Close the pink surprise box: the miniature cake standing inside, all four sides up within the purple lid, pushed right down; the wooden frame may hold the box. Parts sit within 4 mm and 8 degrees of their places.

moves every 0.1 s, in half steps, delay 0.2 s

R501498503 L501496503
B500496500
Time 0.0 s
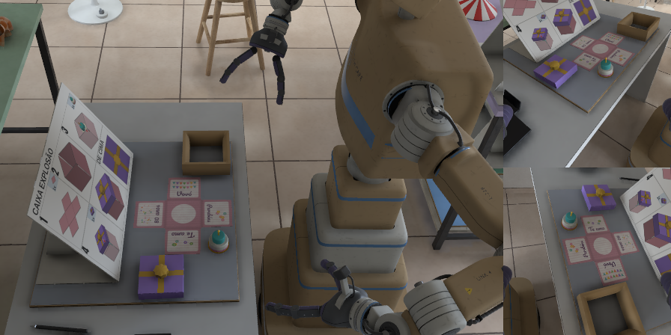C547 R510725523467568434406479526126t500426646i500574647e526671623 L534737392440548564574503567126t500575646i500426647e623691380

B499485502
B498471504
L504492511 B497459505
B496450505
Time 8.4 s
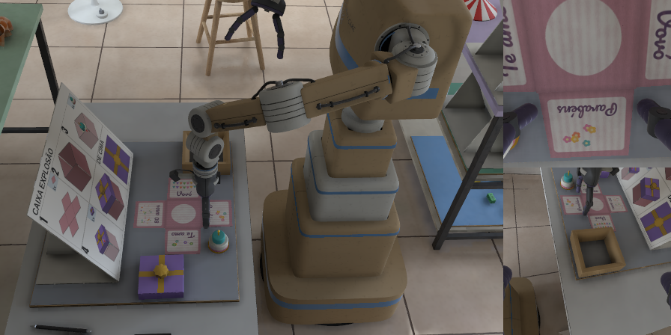C547 R512725569470568433405480522126t500426646i500574647e524671669 L483792481500600500495500600087t500552646i500448647e526690468

L503506499
L504506500
L504506502
L504496502
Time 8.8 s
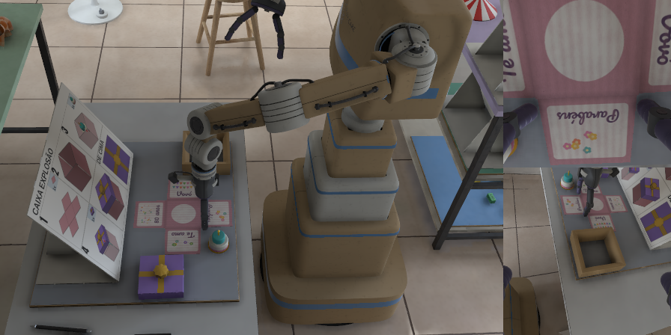C547 R512725569470568433405480522126t500426646i500574647e524671669 L483794481500600500495500600087t500552646i500448647e526691468

hold
hold
hold
hold
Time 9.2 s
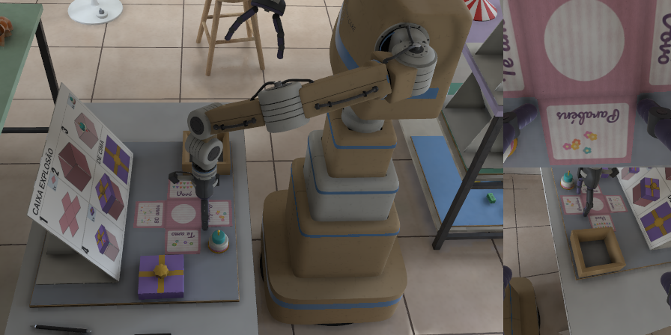C547 R512725569470568433405480522126t500426646i500574647e524671669 L483794481500600500495500600087t500552646i500448647e526691468

hold
L502500501
L502502501
hold
L502502501500500500500
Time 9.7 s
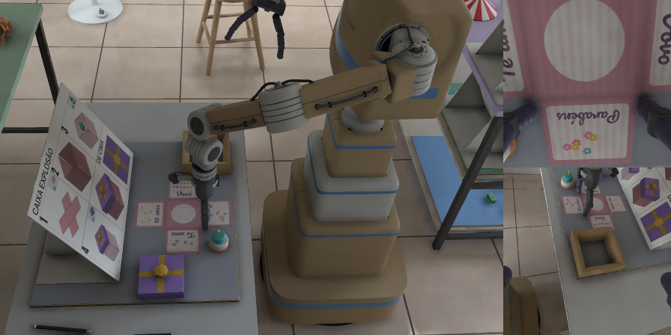C547 R512725569470568433405479522126t500426646i500574647e524671669 L483794482500600500495500600087t500552646i500448646e526691468

hold
L503500499
Lt500494500i500506500
hold
hold
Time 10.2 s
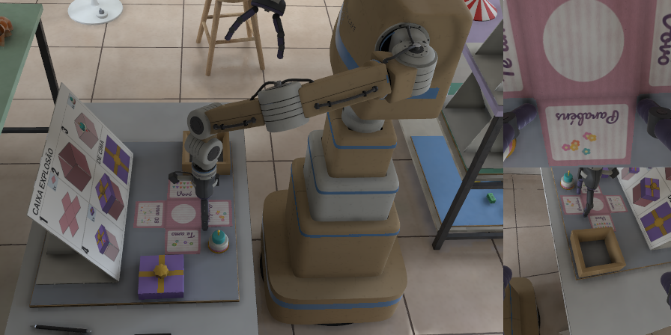C547 R512725569470568433405480522126t500426646i500574647e524671669 L483794482500600499494501600087t500551646i500448646e526691469

Li500506500
Lt500497500i500506501
hold
Lt500503500i500507501
hold
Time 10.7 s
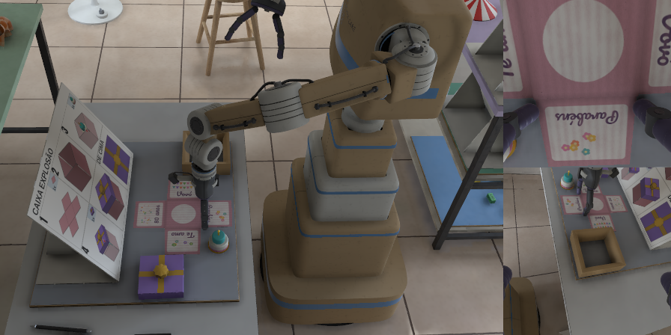C547 R512725569470568433405480522126t500426646i500574647e524671669 L483794481500600500494500600081t500548646i500450646e526691469

hold
Lt500499500i500502500
Lt500494500i500509500
Lt500488500i500516500
Lt500486500i500522499
Lt500487499i500520498
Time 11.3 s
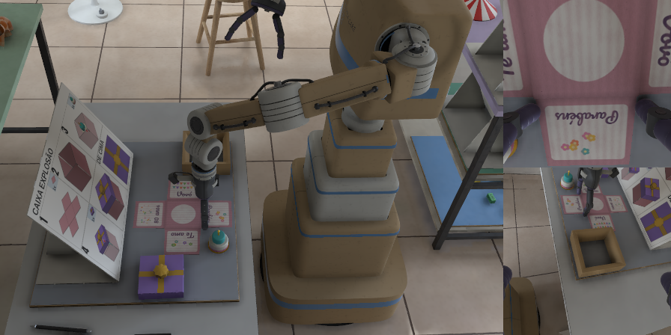C547 R512725569470568433405480522126t500426646i500574647e524671669 L483794481500600499495501600080t500548646i500452646e526691469

hold
L504500502i500517498
L504488502
L504470502
L504446502
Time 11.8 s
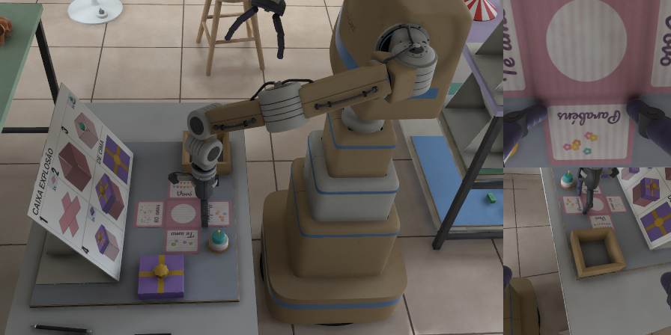C547 R512725569470568433405480522126t500426646i500574647e524671669 L483794481500600499495501600069t500543646i500457646e526691468

L506432507
L510432531
L517446558
L521466580
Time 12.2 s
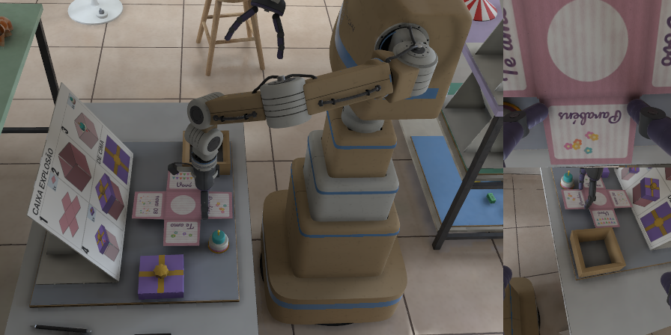C547 R512725569470568433405479522126t500426646i500574647e524671669 L483782483500600500495500600069t500543646i500458646e527682465

L523488590
L525496595
L526498598
L525496595
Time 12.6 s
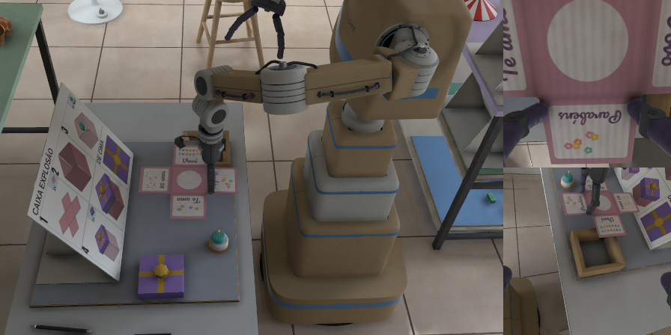C547 R512725569470568433405480522126t500426646i500574647e524671669 L487777501500600500495500600069t500543646i500458646e524680473

L526498596
L524498592
L520500582502498501500
L517506558
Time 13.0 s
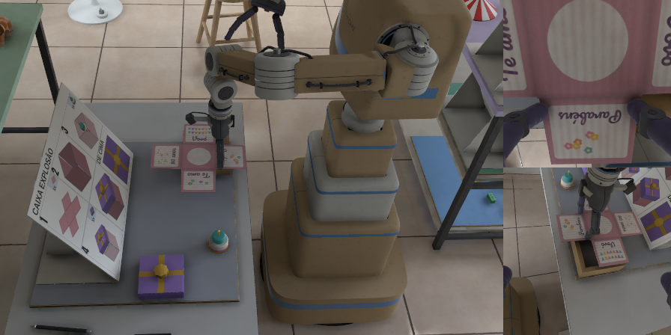C547 R512725569470568433405480522126t500426646i500574647e524671669 L493777522500600499495501600069t500543646i500458646e521681486

L511510534
L505506513
hold
hold
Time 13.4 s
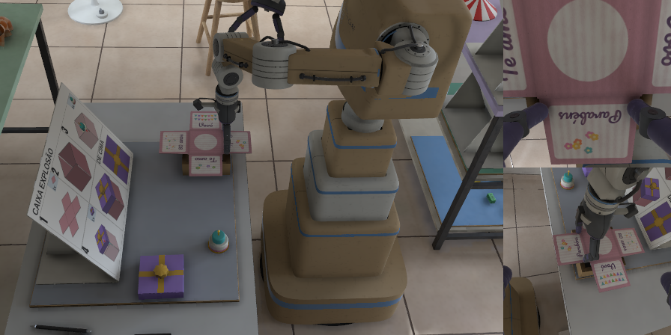C547 R512725569470568433405480522126t500426646i500574647e524671669 L495779533500600500494500600069t500543646i500458646e521683493

L503498497
hold
L502502496
L502510492
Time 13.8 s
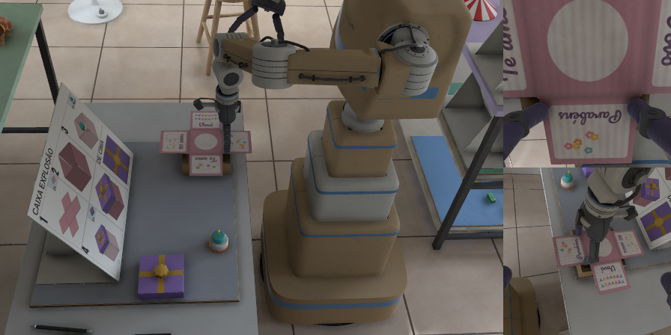C547 R512725569470568433405480522126t500426646i500574647e524671669 L495779533500600500494500600069t500543646i500458646e521684493

L503514493
L503514495
L502508496
L503502497
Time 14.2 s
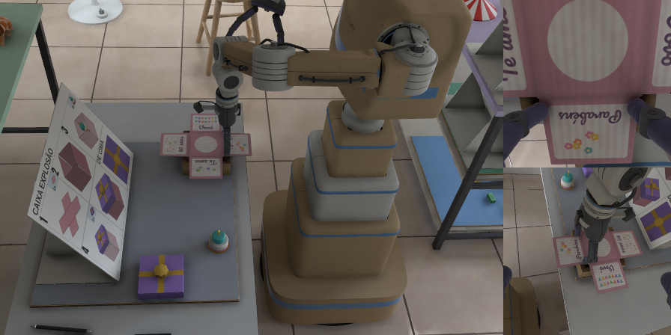C547 R512725569470568433405480522126t500426646i500574647e524671669 L495782532500600500494500600069t500543646i500458646e521685493

hold
hold
hold
Lt500500502i500505502
Lt500518503i500484503
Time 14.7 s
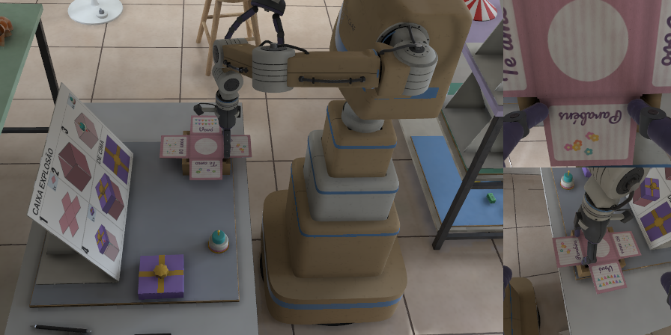C547 R512725569470568433405480522126t500426646i500574647e524671669 L495782532500600500494500600069t500543646i500458646e521686493

L503500499t500529500i500473501
Lt500530498i500465498
Lt500516497i500465494
Lt500506499i500472492
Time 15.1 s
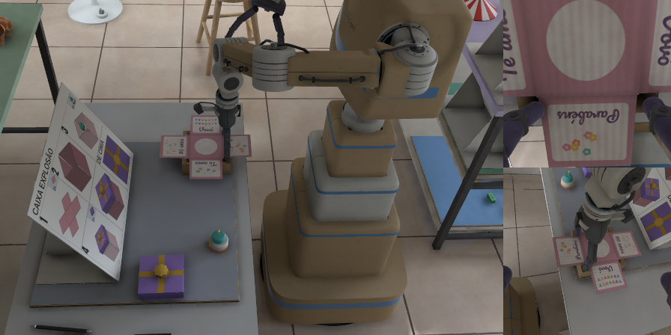C547 R512725570470568433405480522126t500426646i500574647e524671669 L495782533500600500494500600110t500569647i500443650e521686493

Li500489496
Lt500501500i500502501
Li500507503
L502494501t500499500i500506503
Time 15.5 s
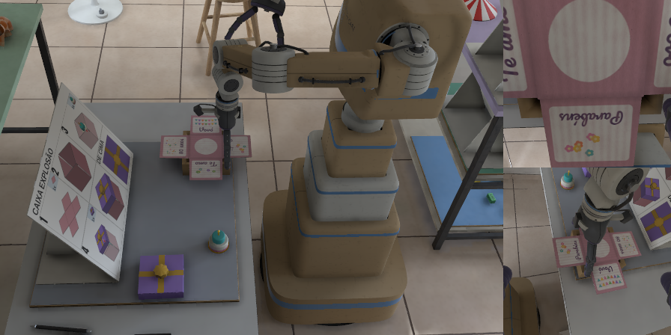C547 R512725569470568433405480522126t500426646i500574647e524671669 L495783532500600500494500600126t500575646i500420644e521686493

L499482502504500500500t500499500i500504501
L493470506513500501500
L485470513523500502500i500501500
L478474519530500501500
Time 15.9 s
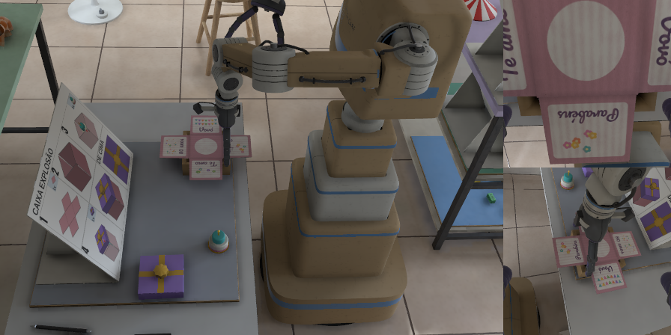C547 R512725569470568433405480522126t500426646i500574647e524671669 L494780533499600505494495600126t500574646i500426647e521684490

L475476521535500501500
L475478521538500504500
L475478521538500504500
L474476523539500502500
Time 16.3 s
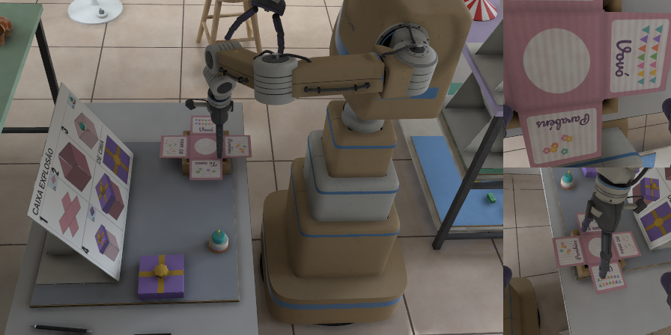C547 R512725569470568433405480522126t500426646i500574647e524671669 L488775539498596529494471595126t500574646i500426646e522685480

L474478523537500501500
L475480521534500502500
L481492518530500503500
L488506512521500503500
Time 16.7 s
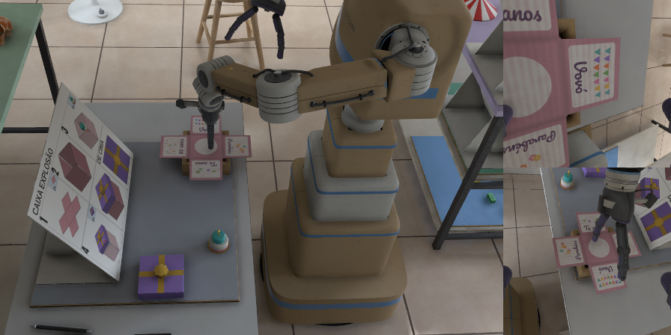C547 R512725569470568433405480522126t500426646i500574647e524671669 L482770544497584553495446584126t500574646i500426646e524690473

L496518505510500502500
L502526501
L504530500
L504538500
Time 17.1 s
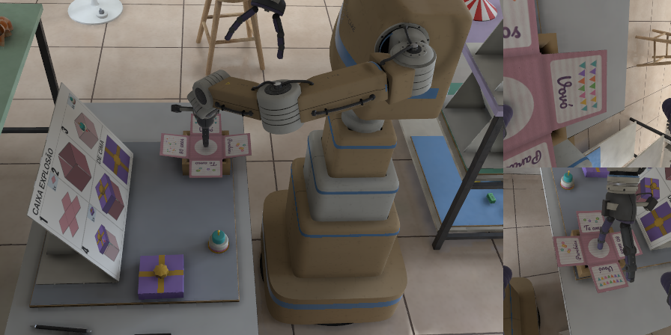C547 R512725569470568433405479522126t500426646i500574647e524671669 L480772546496579561496439579126t500574646i500426647e525694472

L504540502503500499500
L504542502i500496499
L503542503
L504534502
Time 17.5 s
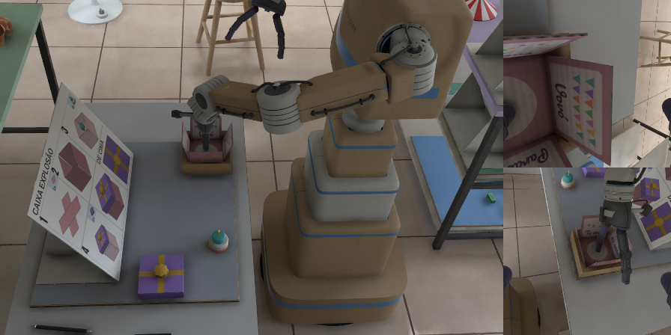C547 R512725569470568433405479522126t500426646i500574647e524671669 L480779546497580560495440580126t500574646i500428647e525698475

L504516500i500497499
L504504500
L504486502
L504462502
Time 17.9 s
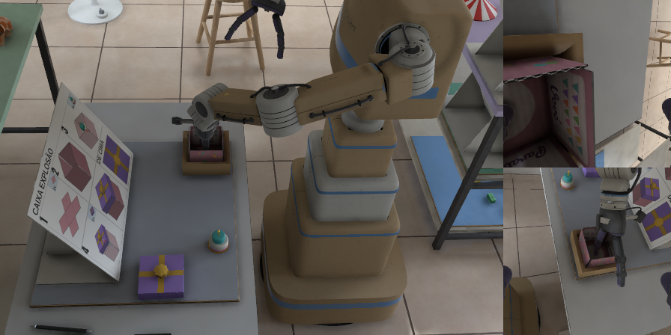C547 R512725569470568433405479522126t500426646i500574647e524671669 L480783546496580560495439579126t500574646i500427647e525700476

L504430500i500499500
L506412496i500501500
L507412481496500498500
L509424460492500498500
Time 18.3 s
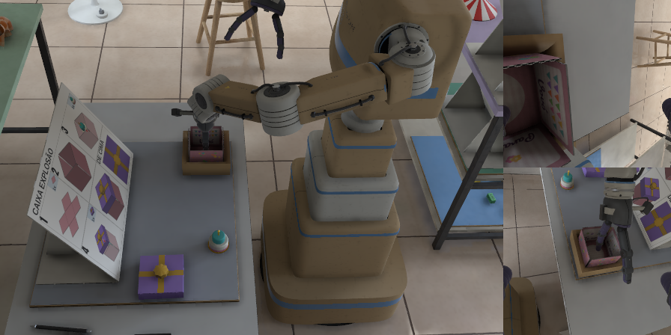C547 R512725569470568433405480522126t500426646i500574647e524671669 L480770546496579561495438579126t500574646i500424646e525693471

L513458433487502499500i500501500
L515486410483502499500
L516498402481500498500
L516500402481500498500
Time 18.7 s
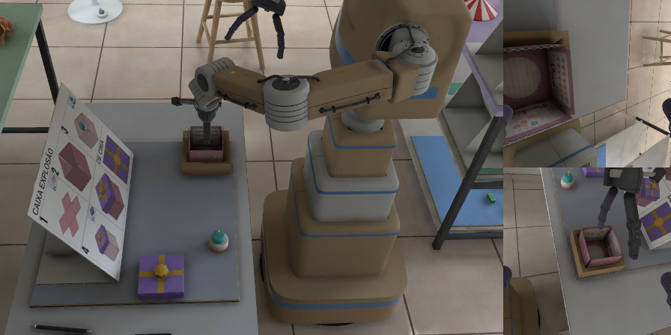C547 R512725569470568433405480522126t500426646i500574647e524671669 L482761532496584554495446584126t500574646i500426646e528684462

L516502402479500497500
L517502400479500497500
L516502404479502497500
L516502404479502497500
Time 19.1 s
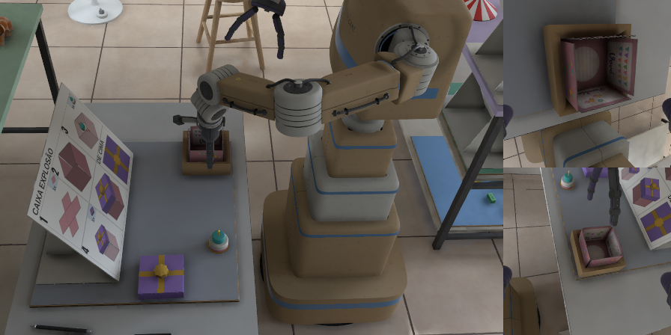C547 R512725569470568433405480522126t500426646i500574647e524671669 L485761510497591541494459591126t500574646i500426646e533679454

L517502405479500497500
L518500403478500499500
L516500404480500500500
L515502406480500500500
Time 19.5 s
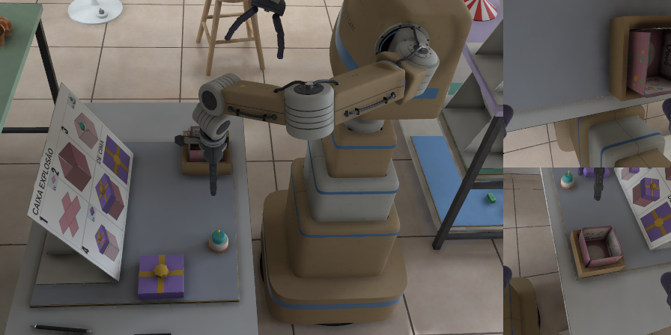C547 R512725569470568433405480522126t500426646i500574647e524671669 L488762488498596527494473596126t500574646i500426646e537675448

L517504406478500499500
L518508409479500497500e507488494
L513518418479500497500
L512530431478500499500
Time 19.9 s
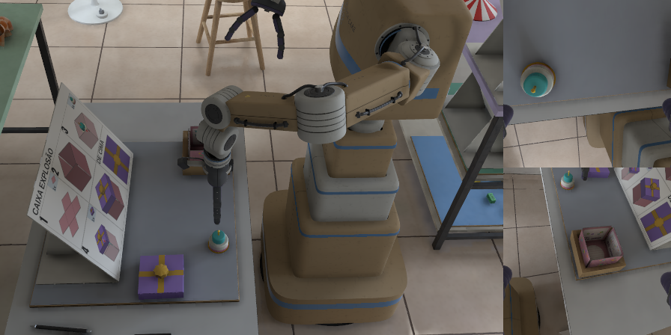C547 R512725569470568433405480522126t500426646i500574647e524671669 L491764466499599513494487599126t500574646i500426646e541673445

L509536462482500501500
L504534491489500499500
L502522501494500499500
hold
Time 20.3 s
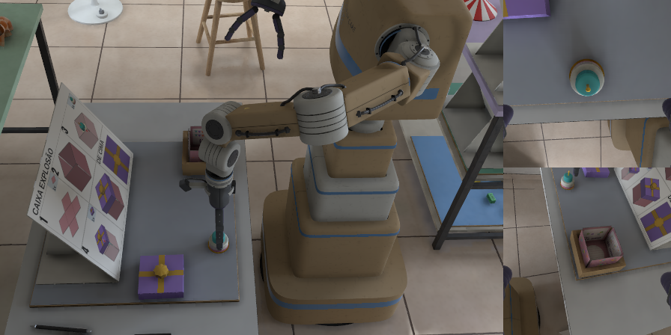C547 R512725569470568433405479522126t500426646i500574647e524671669 L493772456500600501494499600126t500574646i500426646e540675445

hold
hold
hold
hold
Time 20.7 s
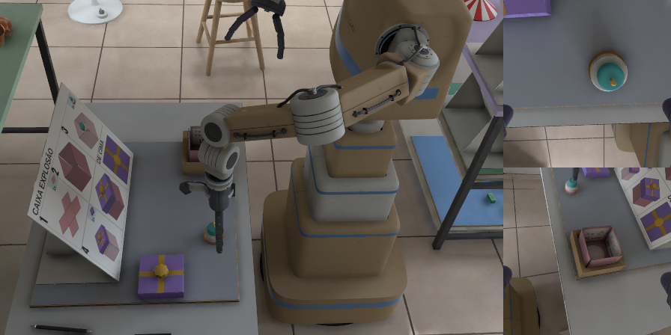C547 R512725569470568433405479522126t500426646i500574647e524671669 L493773456500600500494500600126t500574646i500426646e539676446

hold
L493496521t500488500i500512500
L483494543
L476494557t500489500i500512500
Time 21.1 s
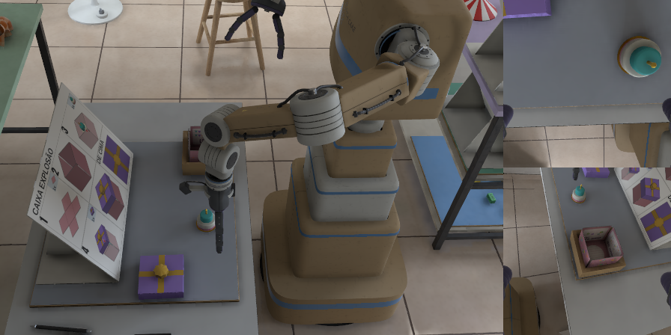C547 R512725569470568433405479522126t500426646i500574647e524671669 L492773458500600500494500600126t500572646i500428647e538676447

L473496558t500493499i500511499
L480506544t500494500i500512500
L490516526499500502500t500494500i500512500
L499512513t500494500i500513500
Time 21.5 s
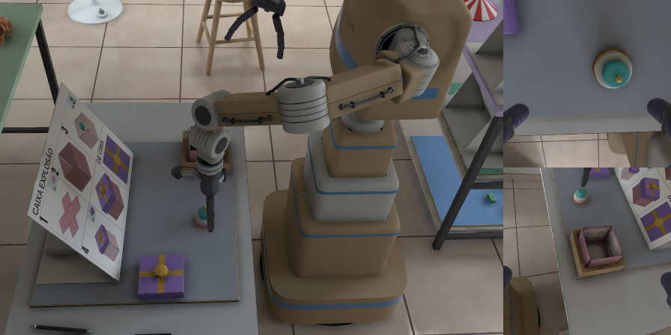C547 R512725569470568433405480522126t500426646i500574647e524671669 L486773469501600500494500600097t500559646i500445646e532677455

Lt500493500i500512500
L502498501t500492500i500512500
Lt500492500i500512500
Lt500492500i500505500
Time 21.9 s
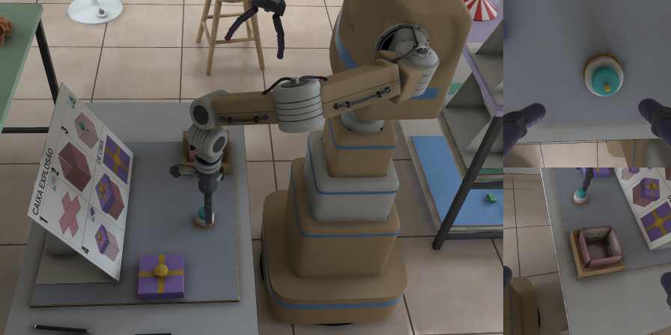C547 R512725569470568433405479522126t500426646i500574647e524671669 L486775470500600500494500600075t500551646i500459646e532678456

Lt500492500i500505500
Lt500492500i500504500
Lt500489500
Lt500498500i500505500
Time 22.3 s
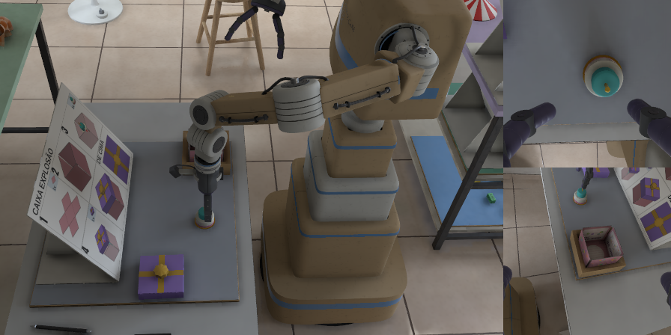C547 R512725569470568433405480522126t500426646i500574647e524671669 L485775470500600500494500600059t500541646i500466647e532678456

Lt500494499i500512498
Lt500498500i500503500
L498502510t500492499i500508499
L493508519t500498500i500494501
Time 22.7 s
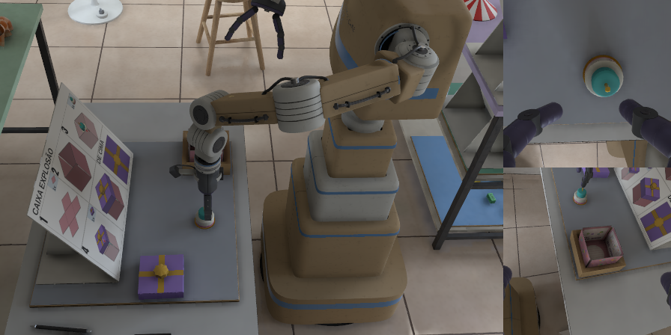C547 R512725569470568433405480522126t500426646i500574647e524671669 L485775470500600500494500600043t500534646i500475646e532678456

L493514521
L493518519
L498520514
L498520508
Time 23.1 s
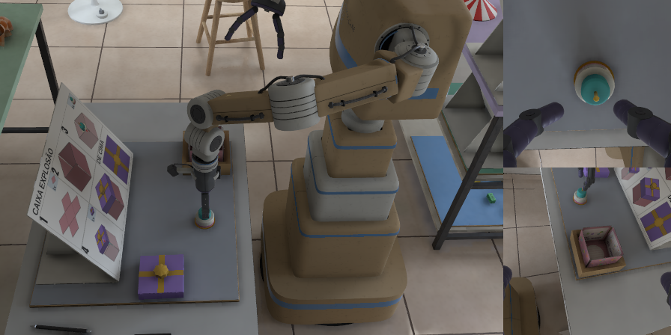C547 R512725569470568433405480522126t500426646i500574647e524671669 L483779474500600500494500600045t500532646i500470647e529681460

L501522503
L503520499
L504520500
L502516501
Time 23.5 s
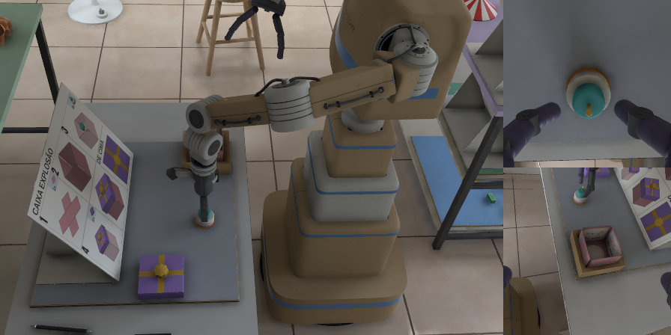C547 R512725569470568433405479522126t500426646i500574647e524671669 L483784475500600500494500600046t500532646i500469647e528685462

L504508502
L504500502
hold
hold
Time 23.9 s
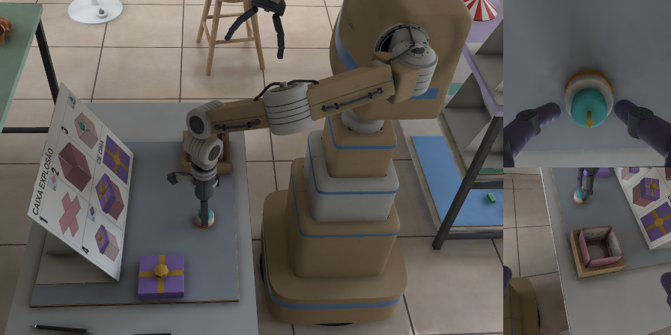C547 R512725569470568433405479522126t500426646i500574647e524671669 L483787475500600500494500600046t500532646i500469647e528687462

Lt500496500i500505500
hold
Lt500496500i500505500
Lt500496500i500505500
Lt500496500i500505500
Lt500496500i500505500
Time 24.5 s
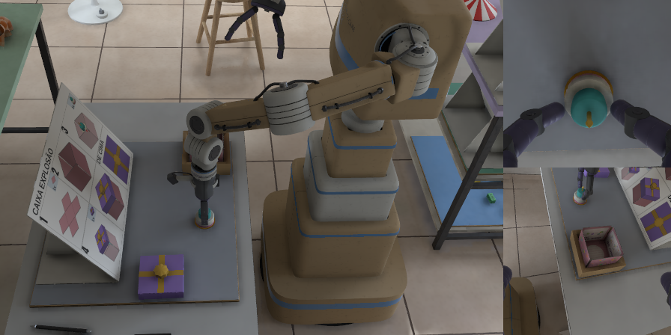C547 R512725569470568433405480522126t500426646i500574647e524671669 L483787475500600500494500600038t500528646i500474647e528687462

Lt500496500i500505500
Lt500496500i500505500
Lt500501500i500502500
Lt500497499i500506498
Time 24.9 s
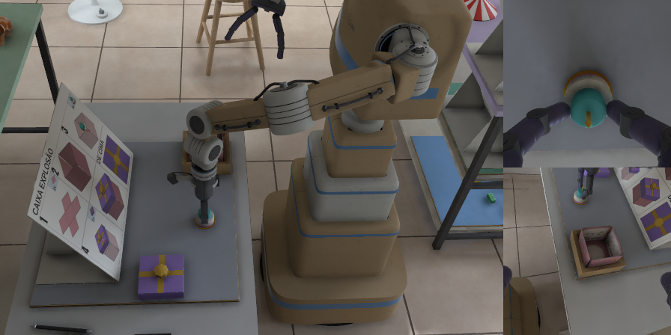C547 R512725569470568433405480522126t500426646i500574647e524671669 L483787475500600500494500600028t500524646i500479647e528687462

Lt500492497i500512495
Lt500488496i500516494
L504484502500502500500
L504462502500506500500
L502436501500512500500
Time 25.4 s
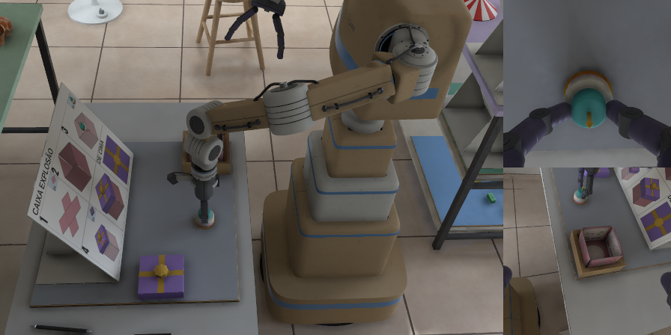C547 R512725569470568433405480522126t500426646i500574647e524671669 L483786475500600500495500600026t500523645i500480646e528686462

L501412503500520500500
L503404517500528500500
L502418543499534497500
L500438568499536497500
